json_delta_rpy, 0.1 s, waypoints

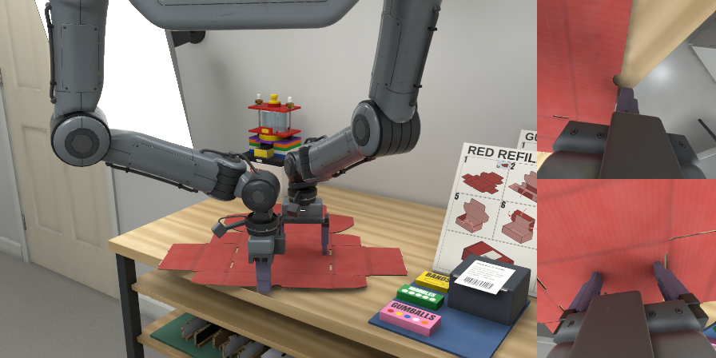R 406 -59 15, 1 0 -100, 0 -100 0, 94. L 204 14 20, 1 0 -100, -100 0 -1, 0. Base. Camera -851 -106 588, 95 10 -30, 9 -100 -2

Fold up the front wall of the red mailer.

{"right": {"position": {"x": -7.2, "y": -0.5, "z": -13.0}, "rotation": {"roll": -0.3, "pitch": -0.3, "yaw": -0.1}}, "left": {"position": {"x": -1.3, "y": 1.3, "z": -6.5}, "rotation": {"roll": -0.1, "pitch": 0.3, "yaw": 0.4}}, "base": {"forward": 0.2, "left": 0.5, "turn_left": 0.0}}
